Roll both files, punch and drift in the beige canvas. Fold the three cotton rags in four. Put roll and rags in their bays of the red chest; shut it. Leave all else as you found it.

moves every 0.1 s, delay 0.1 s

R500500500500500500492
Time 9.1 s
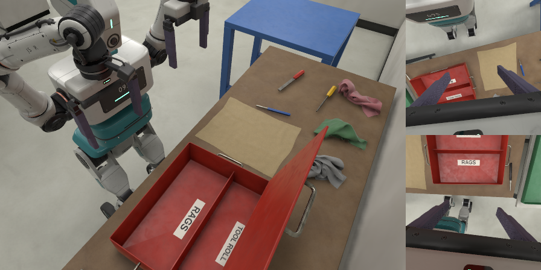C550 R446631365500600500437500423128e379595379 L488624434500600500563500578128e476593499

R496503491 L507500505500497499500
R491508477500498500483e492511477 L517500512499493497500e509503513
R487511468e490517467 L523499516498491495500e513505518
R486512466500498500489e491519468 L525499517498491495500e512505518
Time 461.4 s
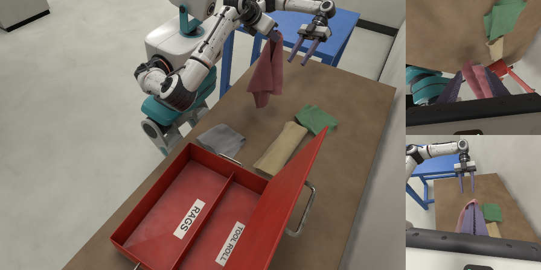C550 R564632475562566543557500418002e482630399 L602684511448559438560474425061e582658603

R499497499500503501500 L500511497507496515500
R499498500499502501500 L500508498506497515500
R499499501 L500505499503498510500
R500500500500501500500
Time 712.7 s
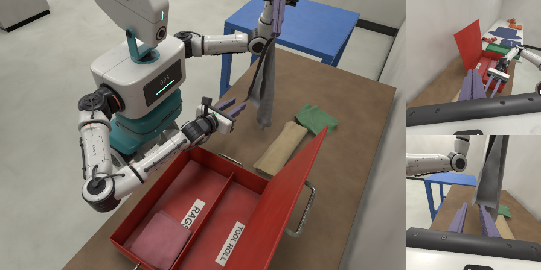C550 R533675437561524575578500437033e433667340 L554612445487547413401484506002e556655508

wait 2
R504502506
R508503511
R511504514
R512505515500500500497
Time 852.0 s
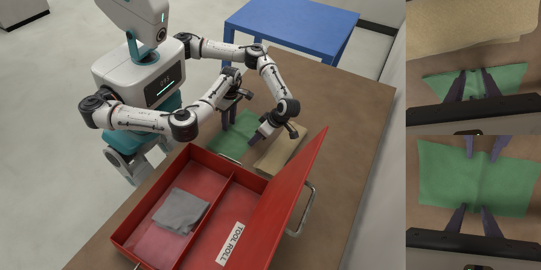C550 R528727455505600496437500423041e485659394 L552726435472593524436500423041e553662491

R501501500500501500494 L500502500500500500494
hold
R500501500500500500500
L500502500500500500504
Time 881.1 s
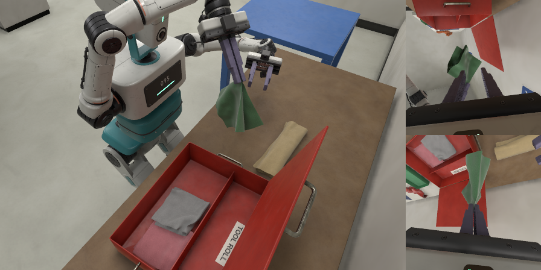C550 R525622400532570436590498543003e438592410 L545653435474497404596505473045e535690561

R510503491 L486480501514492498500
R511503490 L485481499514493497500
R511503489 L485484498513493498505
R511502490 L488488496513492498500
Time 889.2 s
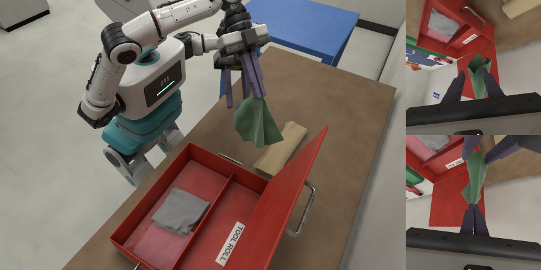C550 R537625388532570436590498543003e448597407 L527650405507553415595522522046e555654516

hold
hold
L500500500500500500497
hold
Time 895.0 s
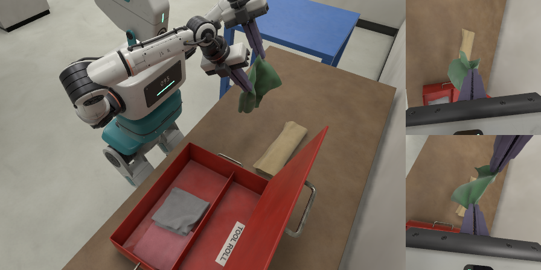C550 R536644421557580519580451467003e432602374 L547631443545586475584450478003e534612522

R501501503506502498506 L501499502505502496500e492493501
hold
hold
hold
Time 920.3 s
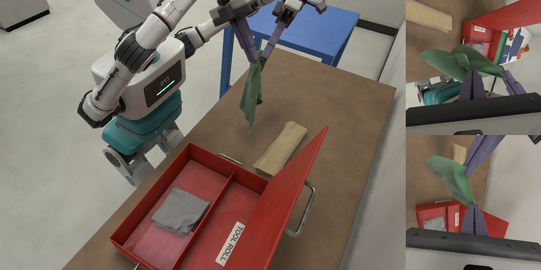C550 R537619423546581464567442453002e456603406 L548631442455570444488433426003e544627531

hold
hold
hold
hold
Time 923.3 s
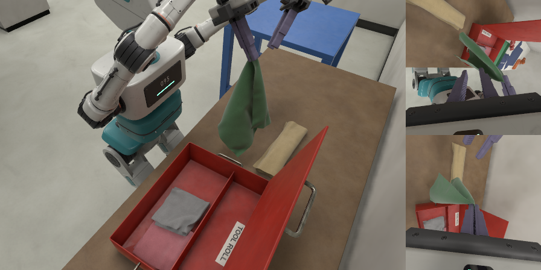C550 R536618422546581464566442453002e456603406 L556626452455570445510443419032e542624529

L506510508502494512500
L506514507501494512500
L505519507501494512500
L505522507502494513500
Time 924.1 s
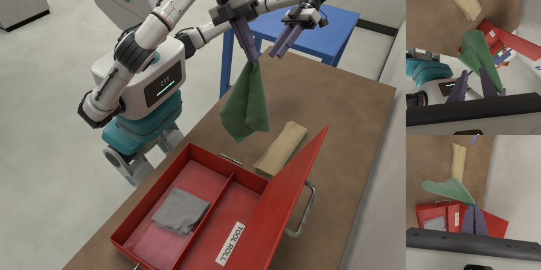C550 R536618422546581464566442453002e456603406 L561639458443556440542457420032e547638539

L502525502502494512500e502524513
L501524501501494512500e500522514
L500525500501495511500e498519513
L499525499501495510500e499520511
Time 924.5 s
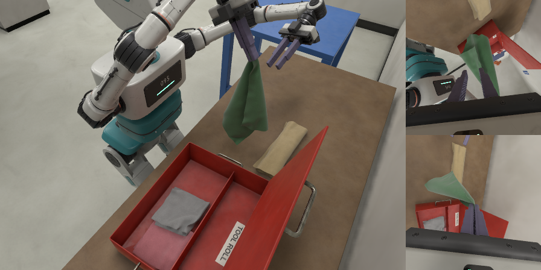C550 R536618422546581464566442453002e456602405 L562652459439545435558469425032e547649546

L498526497501495510500e499522510
L497528497501495510500e499521509
L497528497502496509500e497521509
L497527496501496509500e497520508
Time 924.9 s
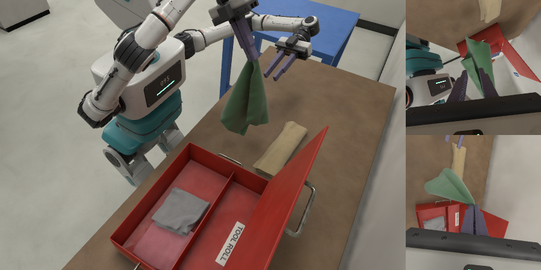C550 R536618422546581464566442453002e456603405 L561664458438537431568481429032e547658550

L497525496501495510500e497517509
L496522496501495510500e495514508
L497517496501495509500e496513506
L498512496501496509500e497511504
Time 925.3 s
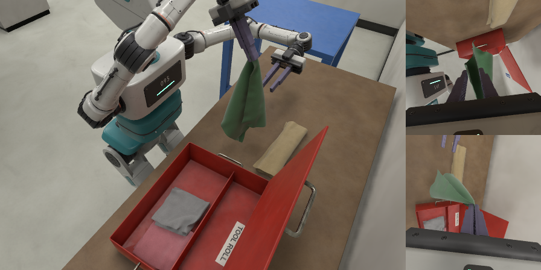C550 R536618422546581464566442453002e456603406 L560675456438529427575493434032e545666554

L498508497501497506500e498507503
L498505497
L498503498
L498503498
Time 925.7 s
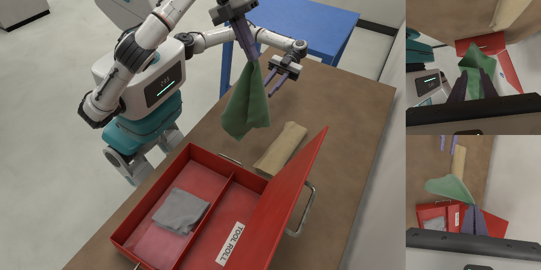C550 R536618422546581464566442453002e456603406 L559679455439524424578500437032e544669555

hold
hold
hold
hold
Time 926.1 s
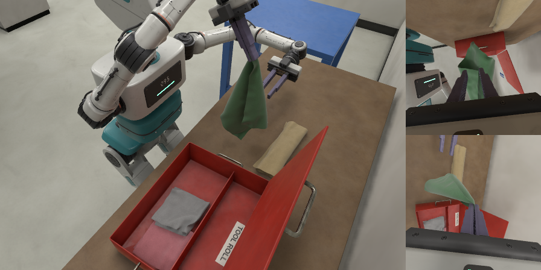C550 R536618422546581464566442453002e456603406 L558680454439524424578500437032e544670555

hold
hold
hold
hold
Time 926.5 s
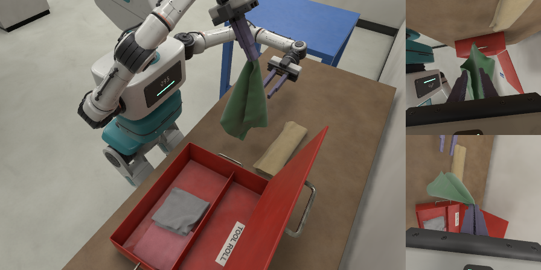C550 R536618422546581464566442453002e456603406 L558680454439524424578500437032e544669555

hold
hold
hold
hold
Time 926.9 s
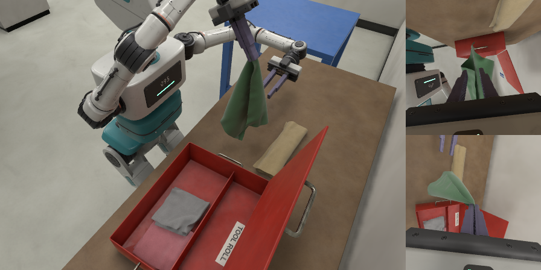C550 R536618422546581464566442453002e456603406 L558680454439524424578500437032e544669555

hold
hold
hold
hold
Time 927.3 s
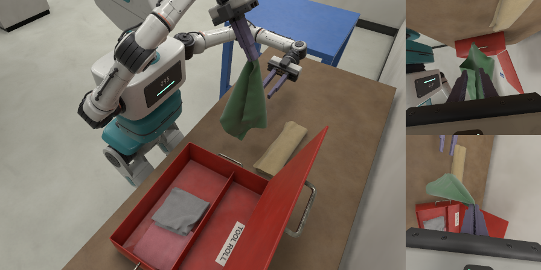C550 R536618422546581464566442453002e456603406 L558680454439524424578500437032e544669555

hold
hold
hold
hold
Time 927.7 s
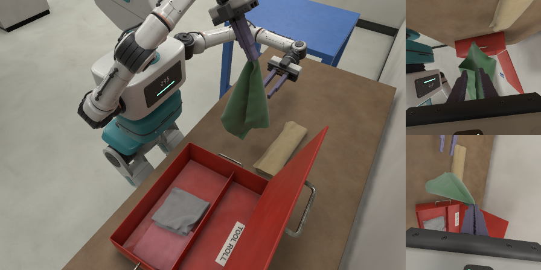C550 R536618422546581464566442453002e456603406 L558680454439524424578500437032e544669555

hold
hold
hold
hold
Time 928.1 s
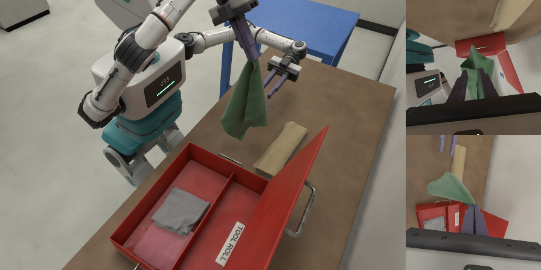C550 R536618422546581464566442453002e456603406 L558680454439524424578500437032e544669555

hold
hold
hold
hold
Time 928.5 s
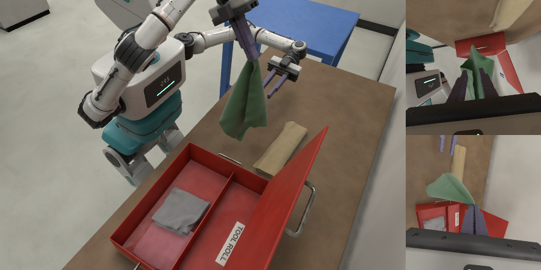C550 R536618422546581464566442453002e456603406 L558680454439524424578500437032e544669555

hold
hold
hold
hold
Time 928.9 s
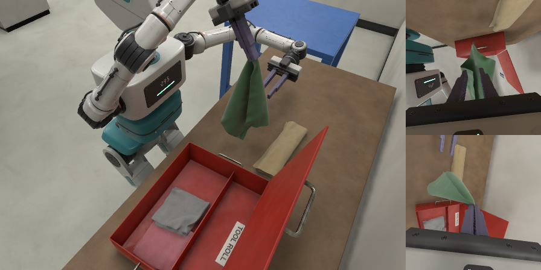C550 R536618422546581464566442453002e456603406 L558680454439524424578500437032e544669555

hold
hold
hold
hold
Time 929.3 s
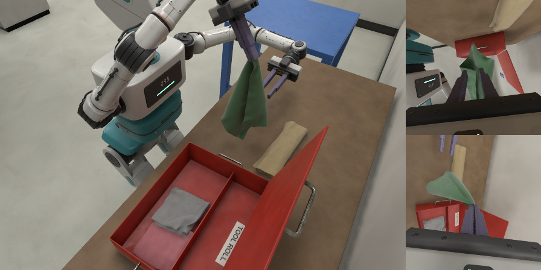C550 R536618422546581464566442453002e456603406 L558680454439524424578500437032e544669555

hold
hold
hold
hold
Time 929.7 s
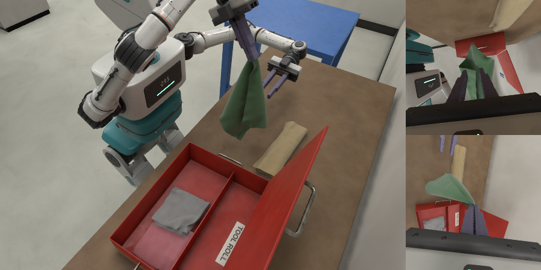C550 R536618422546581464566442453002e456603406 L558680454439524424578500437032e544669555

hold
hold
hold
hold
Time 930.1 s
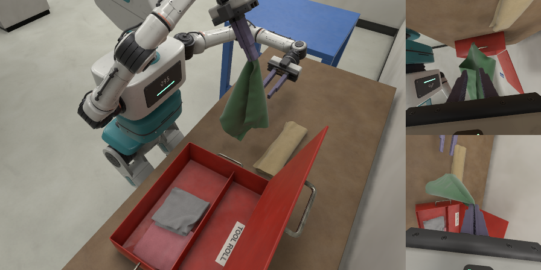C550 R536618422546581464566442453002e456603406 L558680454439524424578500437032e544669555

hold
hold
hold
hold
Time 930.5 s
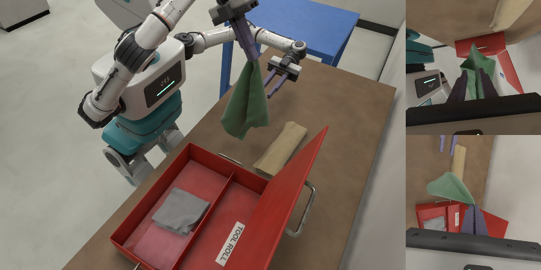C550 R536618422546581464566442453002e456603406 L558680454439524424578500437032e544669555

hold
hold
hold
hold
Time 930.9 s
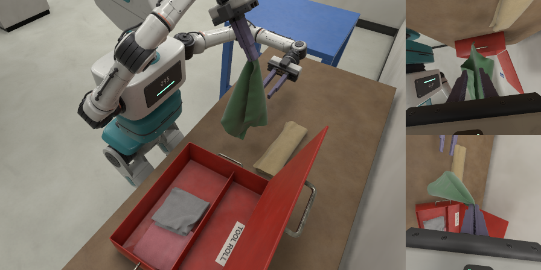C550 R536618422546581464566442453002e456603406 L558680454439524424578500437032e544669555

hold
hold
hold
hold
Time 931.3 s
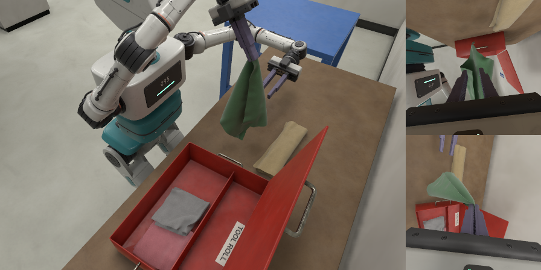C550 R536618422546581464566442453002e456603406 L558680454439524424578500437032e544669555

hold
hold
hold
hold
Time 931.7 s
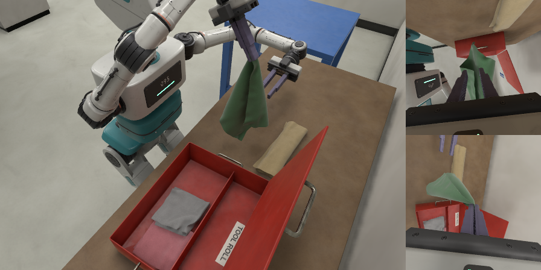C550 R536618422546581464566442453002e456603406 L558680454439524424578500437032e544669555

hold
hold
hold
hold
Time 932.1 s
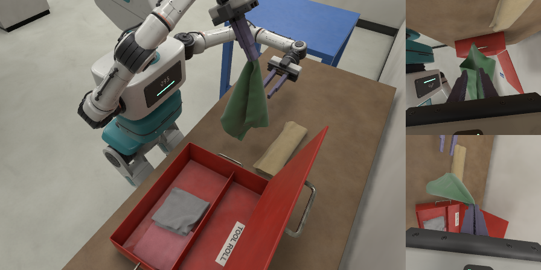C550 R536618422546581464566442453002e456603406 L558680454439524424578500437032e544669555

hold
hold
hold
hold
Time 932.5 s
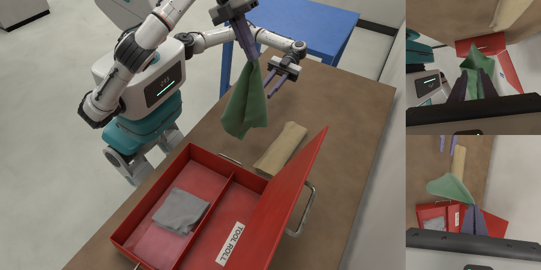C550 R536618422546581464566442453002e456603406 L558680454439524424578500437032e544669555

hold
hold
hold
hold
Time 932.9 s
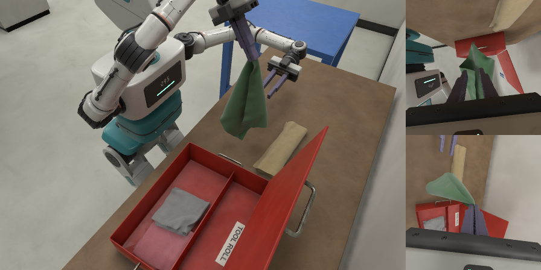C550 R536618422546581464566442453002e456603406 L558680454439524424578500437032e544669555

hold
hold
hold
hold
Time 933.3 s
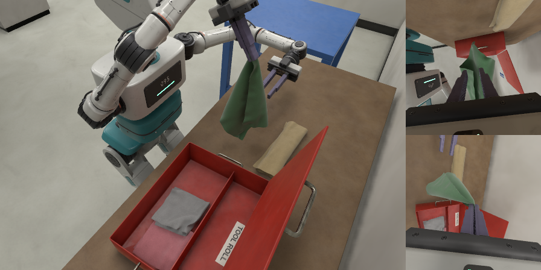C550 R536618422546581464566442453002e456603406 L558680454439524424578500437032e544669555

hold
hold
hold
hold
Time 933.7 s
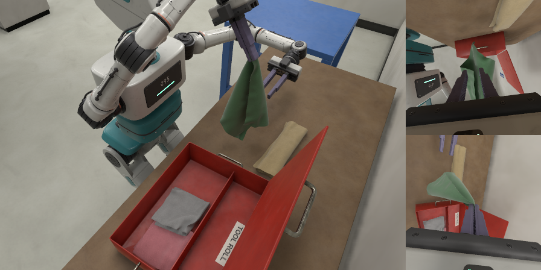C550 R536618422546581464566442453002e456603406 L558680454439524424578500437032e544669555

hold
hold
R501500500500496500500 L499499500
R502500500500493500500 L497498500
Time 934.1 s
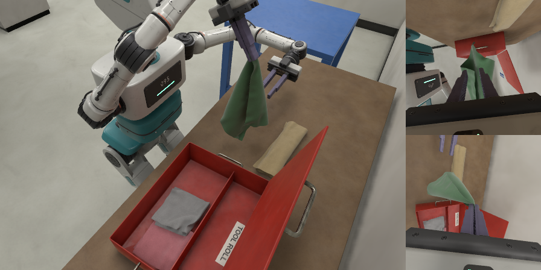C550 R536618422546581464566442453002e456603406 L558680454439524424578500437032e544669555

R502500499500492500500 L495497500
R503500500500491500500e496498488 L495496501501501499500
R503500500500491500500 L495496501
R503500499500492500500 L494496501
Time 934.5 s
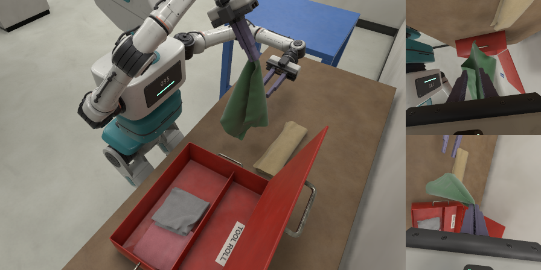C550 R537618422550581469571442461002e455603401 L556679454439525425578500437032e543669556

R503500499500492500500 L494496501
R503500500500492499500 L494495501
R503500499500492499500 L493495501
R503500499500491500500 L493496501501500500500
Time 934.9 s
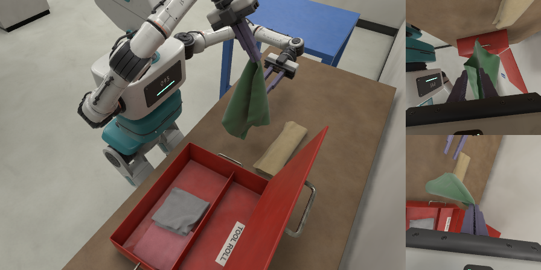C550 R539618422554581476575441471002e454603396 L554677455439525425577500437032e542668558

R503499500500491500500 L494497501
R502500500500492500500 L494496501
R502500499500492500500 L494496500500500499500
R502500499500491500500 L495497500
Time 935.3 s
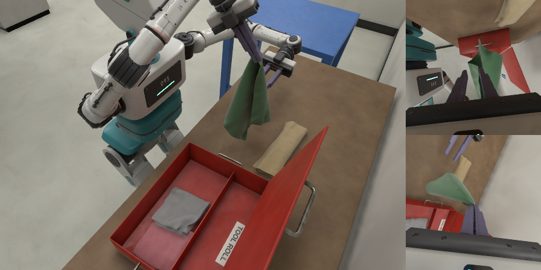C550 R540618422556581482578441479002e454605392 L551675455439526425577500437032e541668560

R502500500500491500500 L496497500
R502500501500492500500 L496498500501500500503
R501500501500492500500 L497499500
R500500501500492500500 L498499499
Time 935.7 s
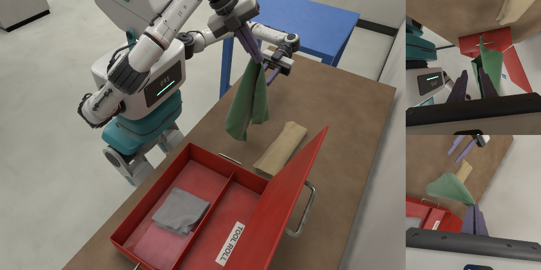C550 R541618421558581489580441490002e454607388 L549674455439527425578500437032e540667561

hold
L499500499
L499500499
L499500499
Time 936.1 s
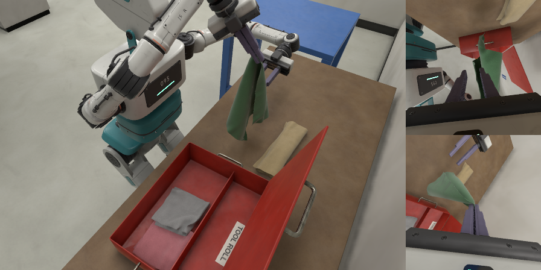C550 R541618422559581494581441497002e454607386 L548673455439528425578500437035e540667561

L499501499
hold
hold
L499500499
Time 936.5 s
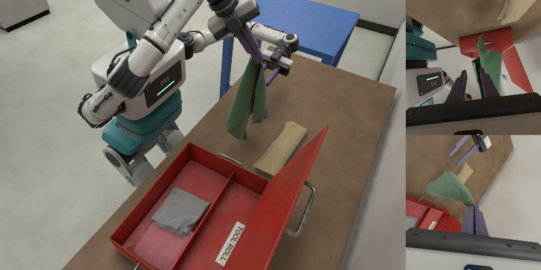C550 R541618422559581494581441496002e454607386 L548674454439528426578500437035e540667561

hold
L500500500
hold
hold
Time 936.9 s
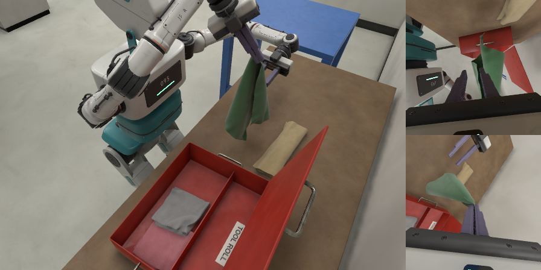C550 R541618422559581494581441496002e454607386 L548674454439528426578500437035e540667561

hold
hold
hold
hold
hold
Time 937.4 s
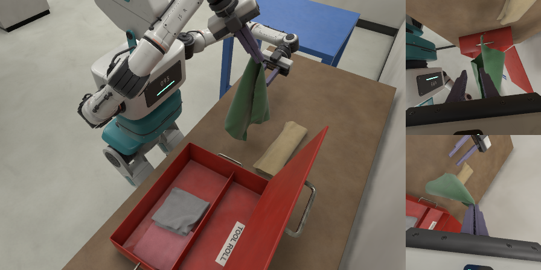C550 R541618422559581494581441496002e454607386 L548674454439528426578500437035e540667561

hold
hold
hold
hold
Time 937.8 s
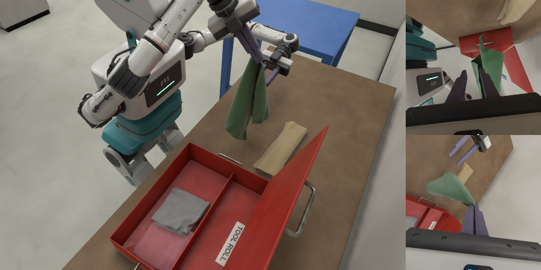C550 R541618422559581494581441496002e454607386 L548674454439528426578500437035e540667561

hold
hold
hold
hold
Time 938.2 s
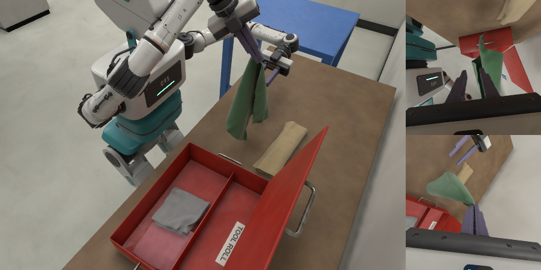C550 R541618422559581494581441496002e454607386 L548674454439528426578500437035e540667561

hold
hold
hold
hold
L497502496
